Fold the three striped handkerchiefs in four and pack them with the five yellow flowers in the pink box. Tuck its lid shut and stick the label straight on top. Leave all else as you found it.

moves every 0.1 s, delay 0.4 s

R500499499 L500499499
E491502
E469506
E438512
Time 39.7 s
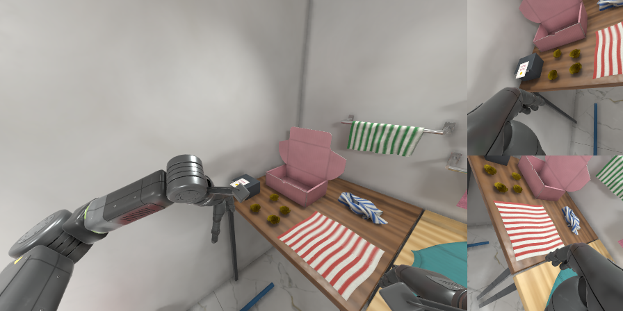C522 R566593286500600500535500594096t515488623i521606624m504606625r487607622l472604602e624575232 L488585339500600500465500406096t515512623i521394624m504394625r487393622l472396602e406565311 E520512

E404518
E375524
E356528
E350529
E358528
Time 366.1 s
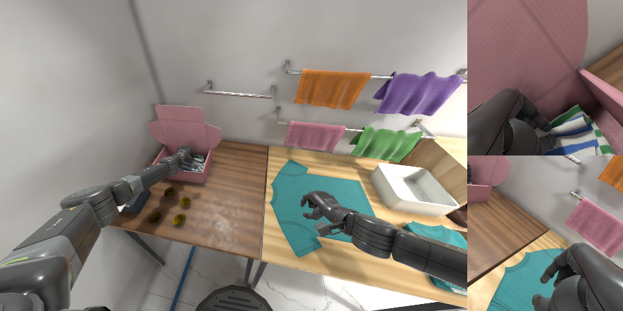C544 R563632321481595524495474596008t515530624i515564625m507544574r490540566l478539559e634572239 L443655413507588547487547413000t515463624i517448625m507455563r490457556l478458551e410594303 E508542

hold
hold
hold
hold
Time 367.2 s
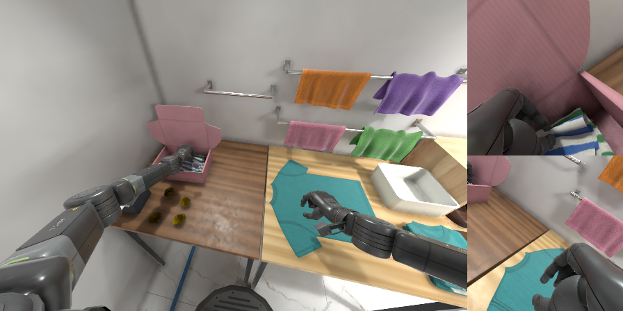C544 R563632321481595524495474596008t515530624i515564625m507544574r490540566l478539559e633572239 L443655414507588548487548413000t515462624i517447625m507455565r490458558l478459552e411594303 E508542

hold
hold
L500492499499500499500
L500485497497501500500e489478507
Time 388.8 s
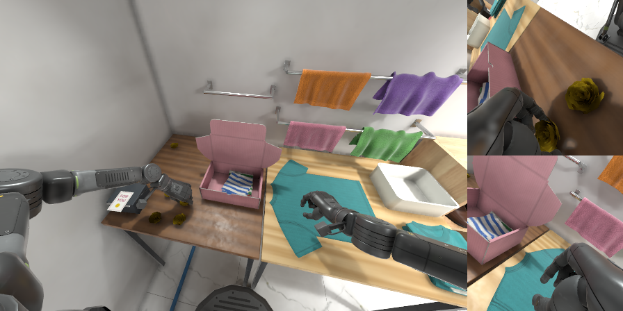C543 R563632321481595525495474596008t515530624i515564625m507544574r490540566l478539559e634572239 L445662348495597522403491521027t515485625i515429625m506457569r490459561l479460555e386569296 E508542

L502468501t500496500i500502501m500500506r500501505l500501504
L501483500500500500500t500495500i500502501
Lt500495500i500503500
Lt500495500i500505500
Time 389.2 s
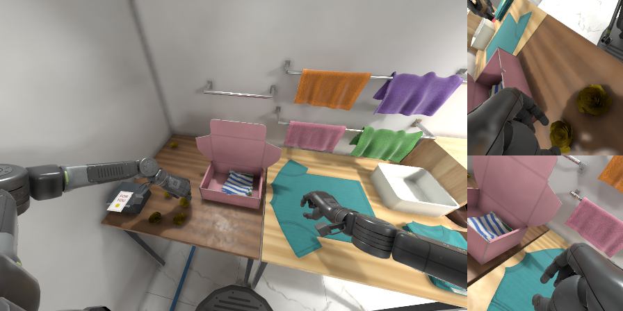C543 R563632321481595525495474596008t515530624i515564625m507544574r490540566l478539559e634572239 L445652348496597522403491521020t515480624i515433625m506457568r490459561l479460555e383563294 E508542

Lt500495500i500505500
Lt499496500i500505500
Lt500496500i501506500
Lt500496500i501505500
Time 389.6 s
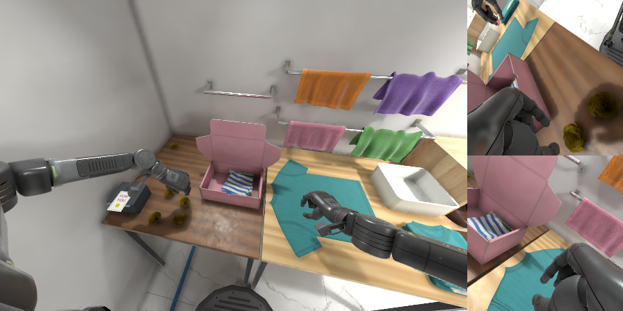C543 R563632321481595525495474596008t515530624i515564625m507544574r490540566l478539559e634572239 L446644348496597522403491521013t515475624i515435626m506457574r490460566l479461559e382560293 E508542

Lt500495500i501505500
Lt500495500i501506500
Lt500495500
Lt500497500i500503500
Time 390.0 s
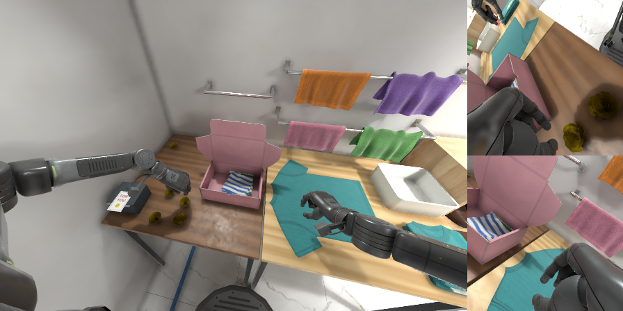C543 R563632321481595525495474596008t515530624i515564625m507544574r490540566l478539559e634572239 L446644348496597522403491521005t515469624i516441626m506457574r490460566l479461559e382560293 E508542

L500500499t500505500i499491500
L499502500500500499500t500511500i498484500
L499505500499500498500t500516500i498478500
L498508500498500498500t500518500i499480500
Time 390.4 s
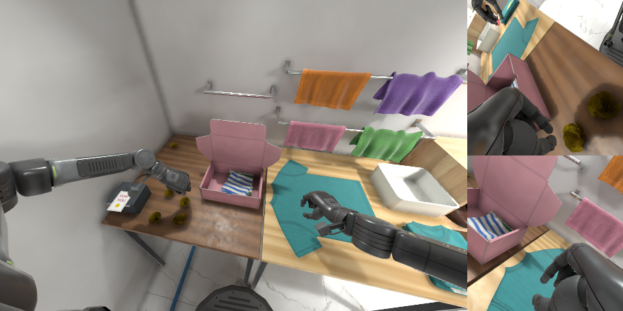C543 R563632321481595525495474596008t515530624i515564625m507544574r490540566l478539559e634572239 L446644348496597522403491521000t515464624i517447626m506457574r490460566l479461559e382560293 E508542

L498510499498500498500t500518500i500482500
L497511500498500497500t500515500i500487500
L497511500499500497500
L498511500499500497500
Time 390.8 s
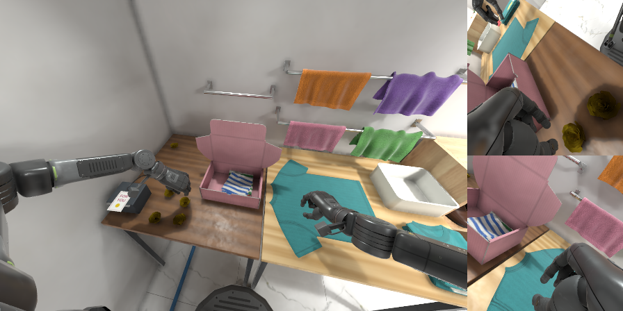C543 R563632321481595525495474596008t515530624i515564625m507544574r490540566l478539559e634572239 L446645349497598522402493521012t515473625i515434626m506457574r490460566l479461559e382561293 E508542

L498509500499500498500
L498507500499500498500
L499503500499500499500
Li500499499
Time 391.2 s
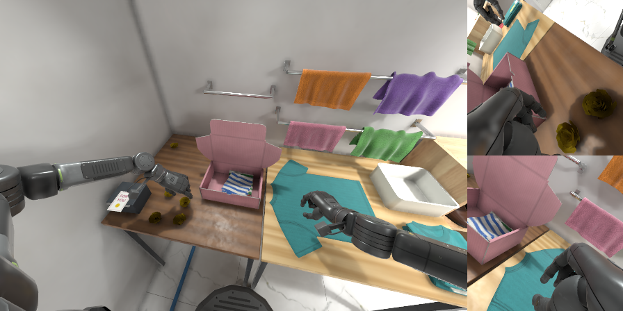C543 R563632321481595525495474596008t515530624i515564625m507544574r490540566l478539559e634572239 L445650348501598519402497521041t515492625i515415626m506457574r490460566l479461559e382564293 E508542

hold
hold
hold
L500502500
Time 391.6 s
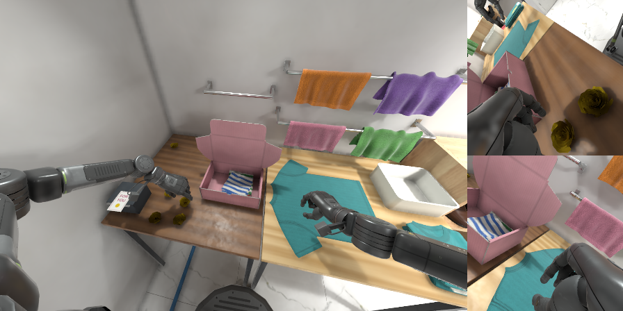C543 R563632321481595525495474596008t515530624i515564625m507544574r490540566l478539559e634572239 L444653348503598517402500521043t515493625i515414626m506457574r490460566l479461559e383566293 E508542

L500505500
L500508499
L500510499
L500512500
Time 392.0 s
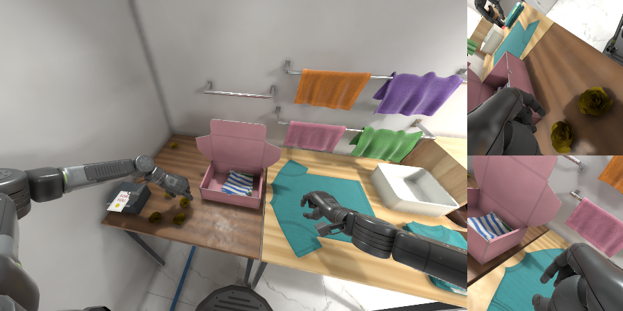C543 R563632321481595525495474596008t515530624i515564625m507544574r490540566l478539559e634572239 L444653348503598517402500521043t515493625i515413625m506457574r490460566l479461559e383566293 E508542

L500513500500501500500
L500513500
L500512499e504505503
L500509500e504503503
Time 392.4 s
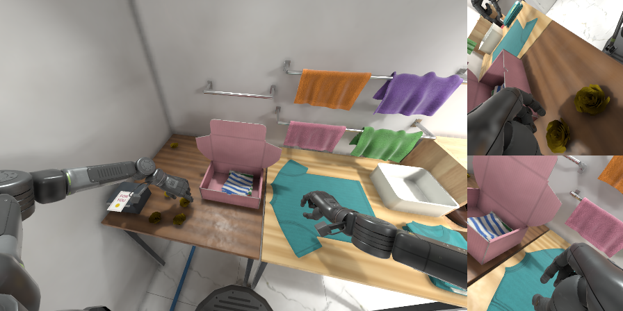C543 R563632321481595525495474596008t515530624i515564625m507544574r490540566l478539559e634572239 L444657348503598517402500521043t515493625i515413625m506457574r490460566l479461559e384568294 E508542

L500507500e503502502
hold
hold
hold
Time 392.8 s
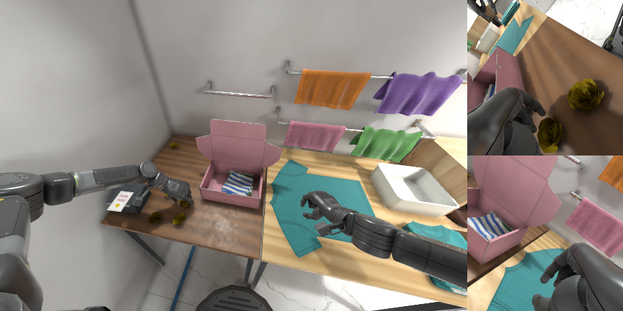C543 R563632321481595525495474596008t515530624i515564625m507544574r490540566l478539559e634572239 L444662348504599517402500522043t515493625i515413625m506457574r490460566l479461559e386571295 E508542

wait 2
Lt500496500i500506500
hold
Li500506500
Lt500497500i500505500
Lt500497500i500505500
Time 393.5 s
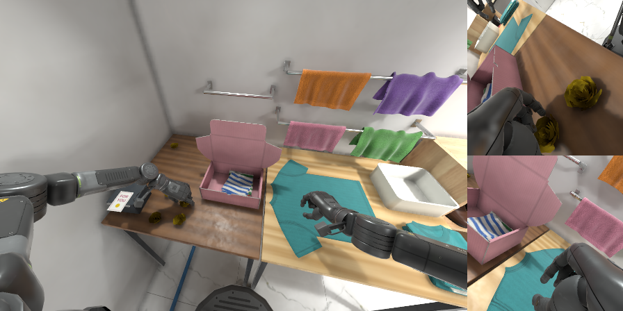C543 R563632321481595525495474596008t515530624i515564625m507544574r490540566l478539559e634572239 L444664349504598517402500522043t515493625i515413625m506457574r490460566l479461559e386572295 E508542

Lt500497500i500505500
Lt500497500i500505500
Lt500496500i500504500
Lt500496500i500504500
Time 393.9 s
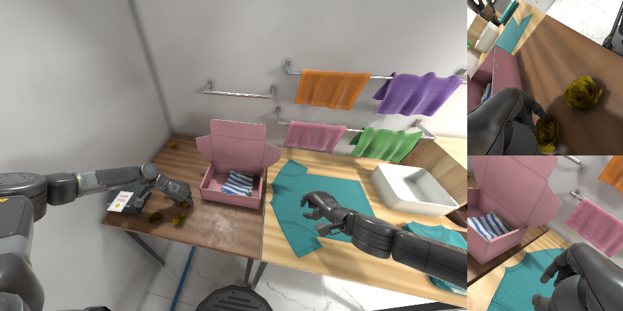C543 R563632321481595525495474596008t515530624i515564625m507544574r490540566l478539559e634572239 L444664349504598517402500522035t515489625i515420625m506457574r490460566l479461559e386572295 E508542

Lt500495500i500504500
Lt500495500i500504500
Lt500495500i500504500
Lt500495500i500504500
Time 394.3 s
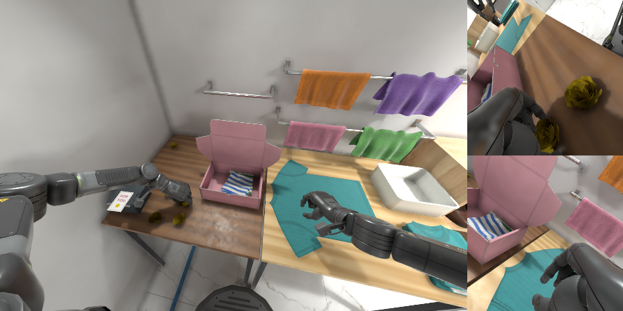C543 R563632321481595525495474596008t515530624i515564625m507544574r490540566l478539559e634572239 L444664349504598517402500522029t515485625i515426625m506457574r490460566l479461559e386572295 E508542

Lt500495500i500504500
Lt500495500i500504500
Lt500495500i500504500
Lt500495500i500505500
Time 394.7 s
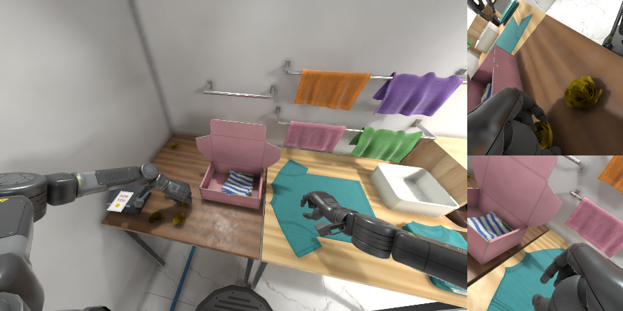C543 R563632321481595525495474596008t515530624i515564625m507544574r490540566l478539559e634572239 L444664349504598517402500522021t515480625i515430625m506457574r490460566l479461559e386572295 E508542

Lt500494500i500505500
Lt499495500i500505500
Lt499494500i500505500
Lt500494500i501505500
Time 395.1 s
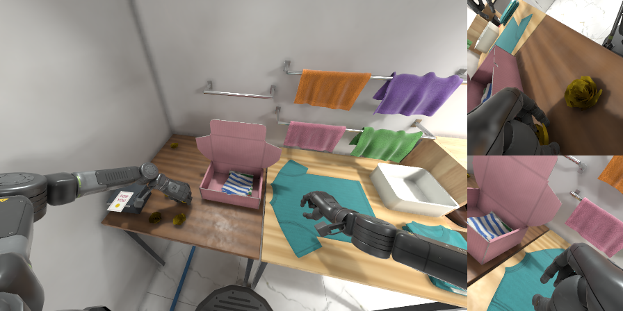C543 R563632321481595525495474596008t515530624i515564625m507544574r490540566l478539559e634572239 L444664349504598517402500522013t515474625i516435625m506457574r490460566l479461559e386572295 E508542

Lt500494500i500505500
Lt500494500i500505500
Lt500494500i501505500
Lt500497499
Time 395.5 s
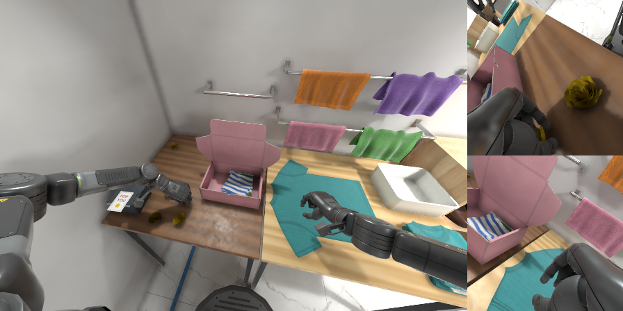C543 R563632321481595525495474596008t515530624i515564625m507544574r490540566l478539559e634572239 L444664349504598517402500522004t515468625i516441626m506457574r490460566l479461559e386572295 E508542

Lt500493498i501507498m500500499r500500499l500500499
Lt501492497i501508497m500500497r500500497l500500497
hold
Lt501493498m500500497r500500497
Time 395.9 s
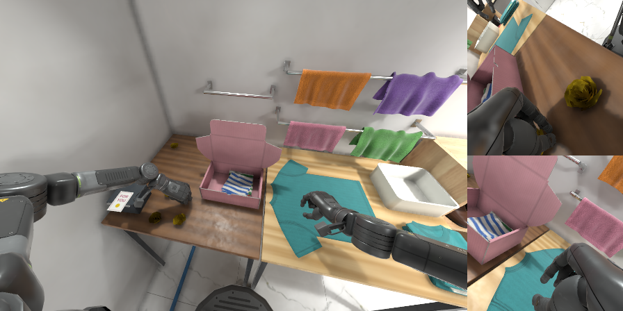C543 R563632321481595525495474596008t515530624i515564625m507544574r490540566l478539559e634572239 L444664349504598517402500522000t515461625i516446626m506457574r490460566l479461559e386572295 E508542

Lm500500497r500500497l501499498
Li501507498m500500497l501499498
Lm500500497r500499498l500499498
hold
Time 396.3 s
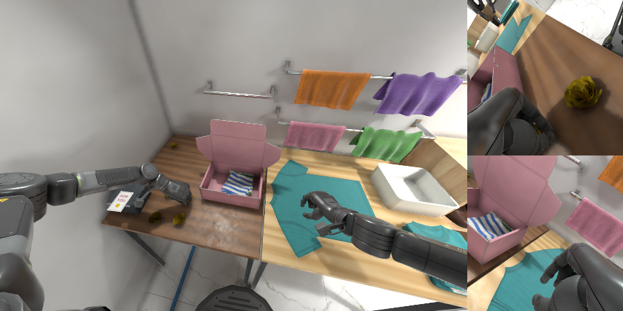C543 R563632321481595525495474596008t515530624i515564625m507544574r490540566l478539559e634572239 L444664349504598517402500522000t515459624i517448626m506457572r490460563l478461557e386572295 E508542

Lm500499498l500500499
Lr499499499
hold
hold
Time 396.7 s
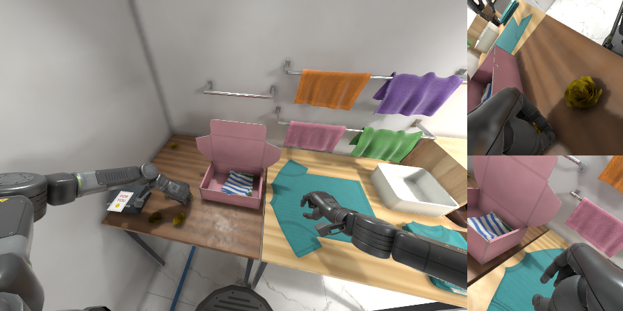C543 R563632321481595525495474596008t515530624i515564625m507544574r490540566l478539559e634572239 L444664349504598517402500522000t515459624i516448626m506457568r490460560l479460554e386572295 E508542

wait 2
Lt501495498i501505498m500500501
Lr500500501l501500501
Li501504498
Lt500496499i501504499
L500495499m500500501
L500489499
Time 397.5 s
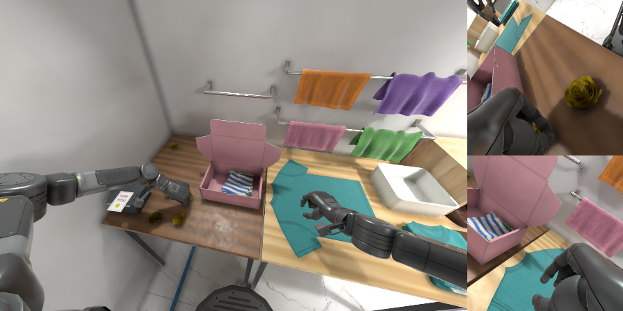C543 R563632321481595525495474596008t515530624i515564625m507544574r490540566l478539559e634572239 L444664349504598517402500522000t515459624i517449626m506456567r490459559l478459554e386572295 E508542

L499480499t501496498
L499475499
L498471500500501500500
L498470501498503500500
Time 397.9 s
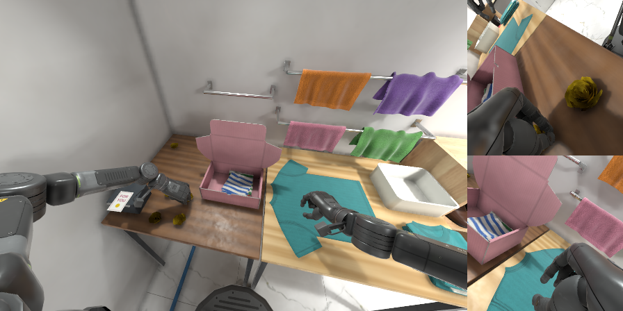C543 R563632321481595525495474596008t515530624i515564625m507544574r490540566l478539559e634572239 L444663348504598517402500522000t515459624i517448626m506456568r490459560l479459554e386572295 E508542

L498470504498505500500t500496499e500487504
L498472507498506500500
L498478508498506500500
L498483507498504500500
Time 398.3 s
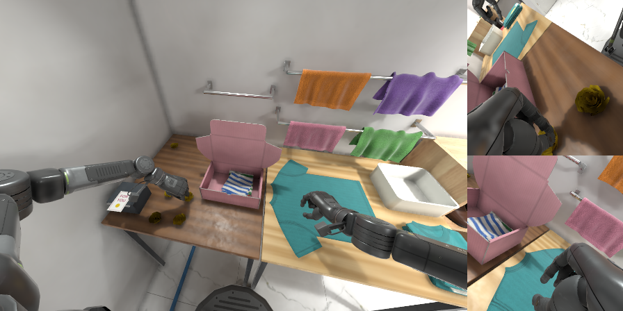C543 R563632321481595525495474596008t515530624i515564625m507544574r490540566l478539559e634572239 L444653348504598517403500523000t515460624i517448626m506456568r490459560l479459554e383567293 E508542

L499490504
Li500503499
hold
Li501503499
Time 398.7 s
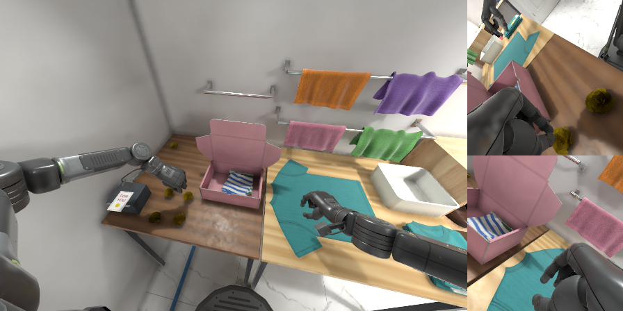C543 R563632321481595525495474596008t515530624i515564625m507544574r490540566l478539559e634572239 L443643351505599514405501530000t515460624i517449626m506456568r490459560l479459554e383563294 E508542

hold
Lt500498499i501501500
Lt500508502i499488503m500502510
L500499499t500526503i500469503m499497531r500500502l500500501
Lt500546500i504453499m499463552l501501502
Lt501539498m499438544r500500502l500501504
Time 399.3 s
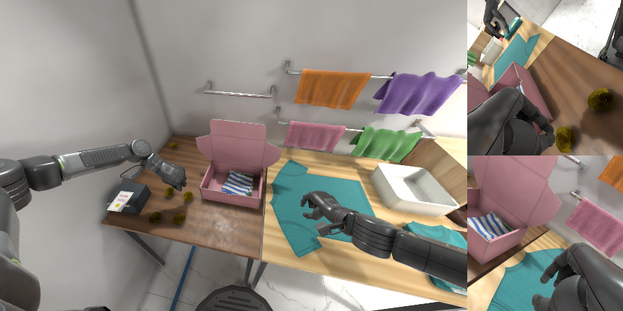C543 R563632321481595525495474596008t515530624i515564625m507544574r490540566l478539559e634572239 L443641352505599513405501531000t515460624i518448626m506456568r490459560l479459554e384562295 E508542

Lt501526497i506474495r500500502l500501504
Lt500513497m502471503r500500502
Lt500507498m501490500r500500502
Lm501496500
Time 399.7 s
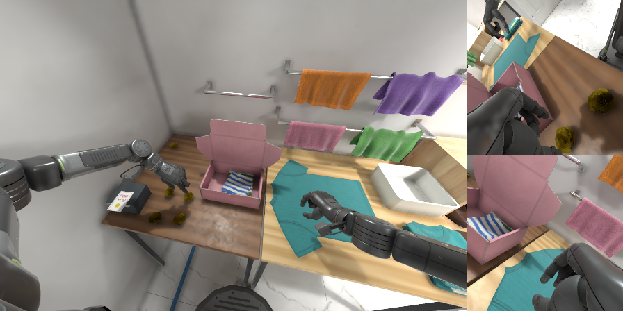C543 R563632321481595525495474596008t515530624i515564625m507544574r490540566l478539559e634572239 L443641351505599513405501531052t515493627i519411628m504439614r490459562l479460556e384562295 E508542

Lt500501500r500501501
Lr500501501
L501500500500501501500t500489501i500505501m500505500r500501501
L501501501499502501500t500484501i500511501m500511500
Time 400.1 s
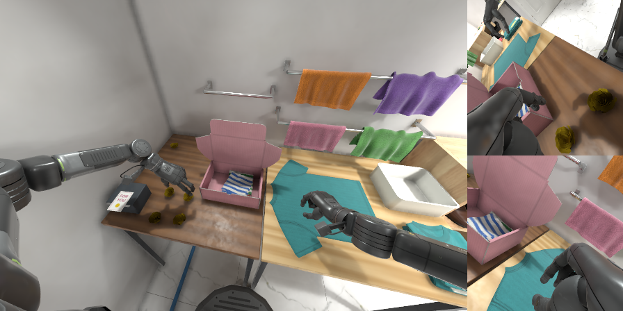C543 R563632321481595525495474596008t515530624i515564625m507544574r490540566l478539559e634572239 L443641351505599513405501531096t515512623i524394624m506395625r490459565l479461559e384562295 E508542

L502503502498503501500t500488501i500512501m500512500
L503506503497504501500t500489500i500512500m500512500
L503507503496505502500t500494500i500510500m500511500
L504508504496505502500t500495500i500504500m500505500
L504508504496505502500t500499500m500501500
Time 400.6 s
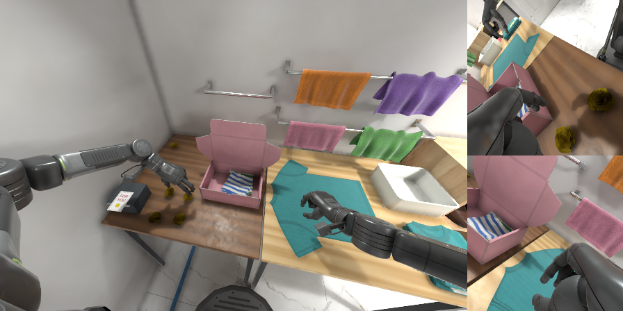C543 R563632321481595525495474596008t515530624i515564625m507544574r490540566l478539559e634572239 L443642352504599513405500532088t515503624i524400625m506399625r490460566l479461559e385562296 E508542

L504508504496505502500t500494500i500502500m500501500r500500499l500500499
L503506503496505502500t500499500i500501500m500502500r500500501l501500500
L503505502497504501500t500498500i500501500r500499500
L502503501498503501500t500502500i500501500r500500501l500500501
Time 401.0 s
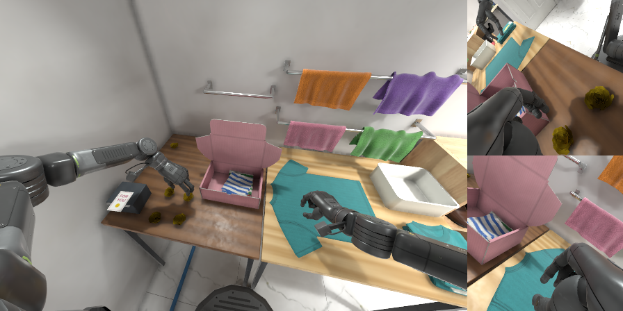C543 R563632321481595525495474596008t515530624i515564625m507544574r490540566l478539559e634572239 L444645353503600508407500538065t515493624i524413625m506413625r490460566l479461559e389564300 E508542

Lt500502500
hold
hold
hold
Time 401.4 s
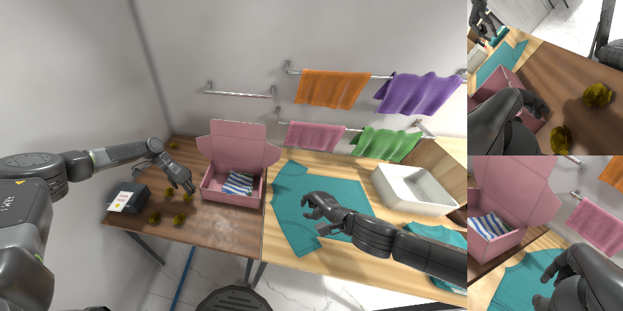C544 R563632321481595524495474596008t515530624i515564625m507544574r490540566l478539559e634572239 L445648354501600502410500544061t515490624i524414626m506414625r490460566l479461559e395567305 E508542

L500502501
L501505502
L503509502
L504512502
L503514502501499500500
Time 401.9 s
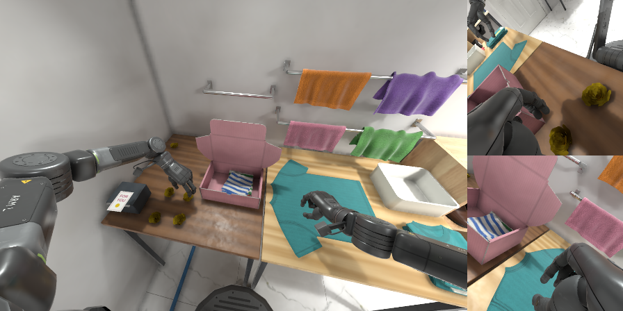C543 R563632321481595525495474596008t515530624i515564625m507544574r490540566l478539559e634572239 L445648354501600501411500545062t515492624i524415625m506414625r490460566l478461560e396567305 E508542

L502515502e508506505
L501515501
L501515500
L500515499
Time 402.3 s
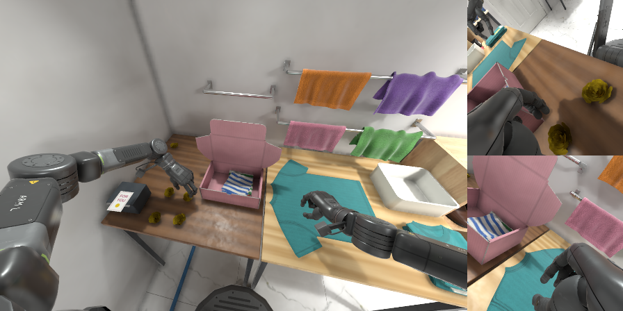C544 R563632321481595525495474596008t515530624i515564625m507544574r490540566l478539559e634572239 L446652355501600501411500545062t515492624i524415625m506414625r490460566l478461560e398569306 E508542

L500514499
L500511500
L499508500
hold
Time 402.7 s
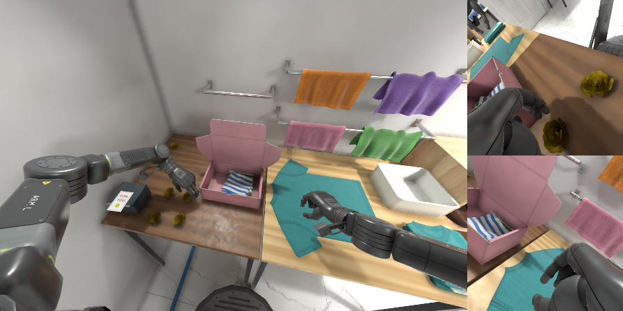C544 R563632321481595524495474596008t515530624i515564625m507544574r490540566l478539559e634572239 L447658356501600502410500544062t515492624i524415625m506414625r490460566l478461560e401572308 E508542

hold
hold
hold
hold
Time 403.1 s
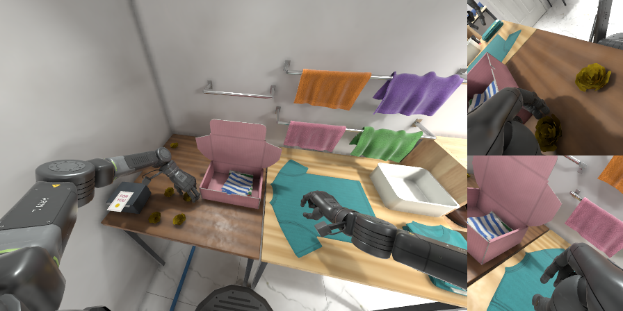C544 R563632321481595524495474596008t515530624i515564625m507544574r490540566l478539559e634572239 L447663356501600502410500544062t515492624i524415625m506414625r490460566l478461560e403576308 E508542

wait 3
Lt500494500i500505500m500506500
Lt500489500i500511500m500511500
Lt500489500i500512500m500512500
Lt500497500i500501500m500502500r500500499l501500499
Li500501500m500501500l501500500
Lt500499500i500502500m500502500
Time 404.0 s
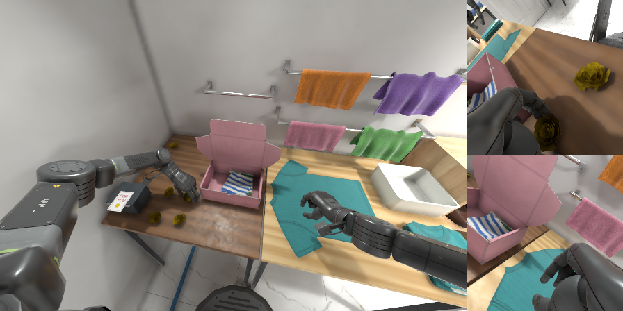C544 R563632321481595524495474596008t515530624i515564625m507544574r490540566l478539559e634572239 L447663356501600502410500544056t515489624i524417626m506418625r490460566l478461560e403576308 E508542

Lt500495499i500506499m500505499r500499498l500500498
Lr500500497
Lt500494499i500504499m500504499r500500497l500500497
Li500502500r500500497l500500497
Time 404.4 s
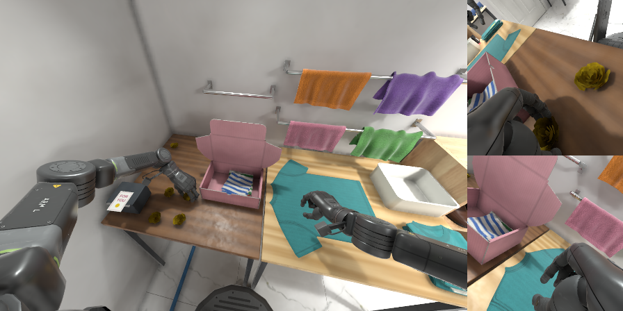C544 R563632321481595524495474596008t515530624i515564625m507544574r490540566l478539559e634572239 L447663356501600502410500544044t515483625i524424626m506424625r490460566l479461560e403576308 E508542

Lr500500497
Ll500499498
Li500502500m500504500r500499498
L500498499
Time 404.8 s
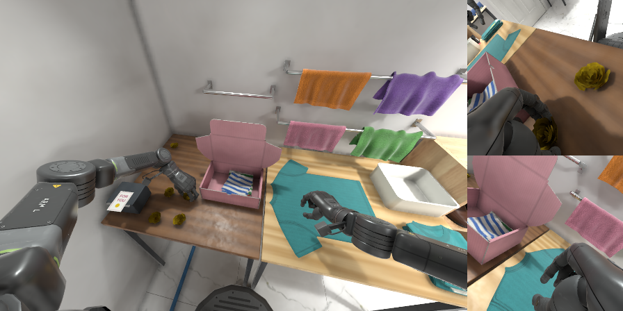C544 R563632321481595524495474596008t515530624i515564625m507544574r490540566l478539559e634572239 L447663356501600502410500544038t515481624i524429625m506426625r490460563l479461557e403576308 E508542

L499493499
L499487499
L498480500
L498475499
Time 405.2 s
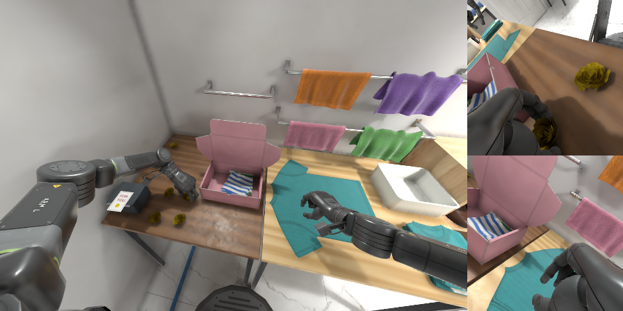C544 R563632321481595524495474596008t515530624i515564625m507544574r490540566l478539559e634572239 L447663356501600502410500544038t515481624i524429625m506427626r490459560l478460554e403576308 E508542

L499470499e490482498
L500467499500499499500e488480496
L503464500501498499500e488479496
L504464500502497500500i499502500
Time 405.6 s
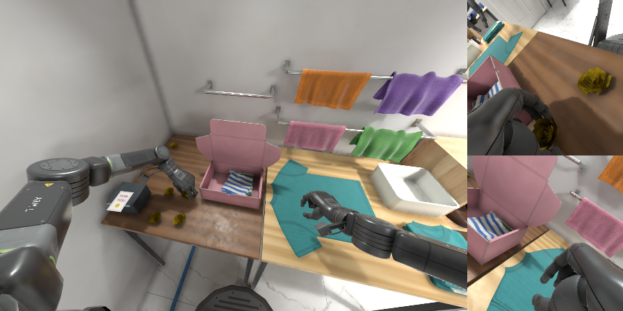C544 R563632321481595524495474596008t515530624i515564625m507544574r490540566l478539559e634572239 L446658356500600502410499544038t515481624i524429625m506427626r490459560l478460554e401573307 E508542

L507466501503496500500m500503499
L508473501503496500500
L511482503503496499500t501496500
L514489505503496500500
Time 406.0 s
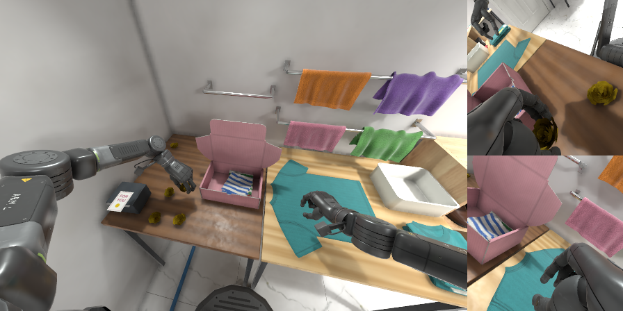C544 R563632321481595524495474596008t515530624i515564625m507544574r490540566l478539559e634572239 L447645356501600503409500542038t515481624i524429625m506427626r490459560l478460554e397566306 E508542

L520494509503496500500t500497500i500501500r500500501
L525495511503496500500l501500501
L529496514503496500500t500498500m500502500r500500502e516497512
L531496515504496500500l500501502e518496513
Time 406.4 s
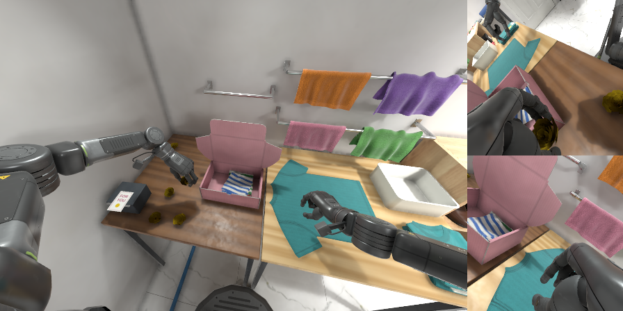C543 R563632321481595525495474596008t515530624i515564625m507544574r490540566l478539559e634572239 L450636357501600507407498537038t515481624i523429625m506427626r490459560l478460554e393561304 E508542

L533497517504496500500t500498500i500500499m500501500r500500502e522498515
L531498517504496500500e522500514
L529499517503496500500t500498500m500501499r500500502l501500501
L527499516503497500500t500496499i500501500m500502499
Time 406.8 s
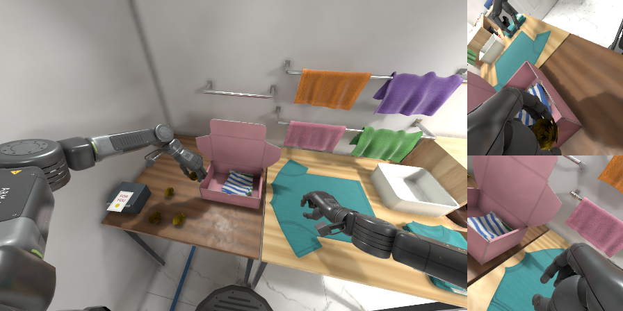C544 R563632321481595524495474596008t515530624i515564625m507544574r490540566l478539559e634572239 L460634362500599511405496532039t515482625i523429626m506427626r490459561l479460555e397560307 E508542

L525502515503497500500t500494499i500502500m500503499r500500499l500500499
L523506516503497500500r500500497l500499498
L521509516i500503500m500504499
L519511515502498501500r500499498l500499498
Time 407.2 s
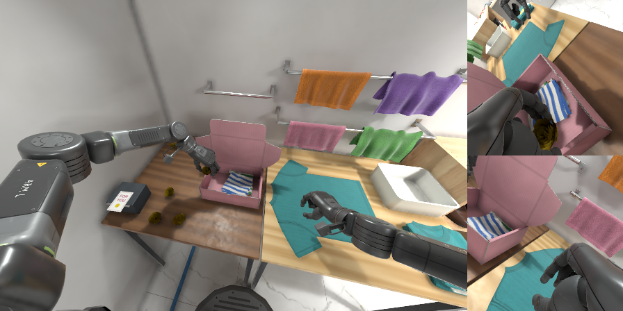C544 R563632321481595524495474596008t515530624i515564625m507544574r490540566l478539559e633572239 L473634369499599516404495527039t515482625i523429625m506427625r490459563l479461557e406560313 E508542

L516510512502498501500t500494499r499499498
L511507509t500495499
L505503505i500501500
Lt499497500m500502500r500500501
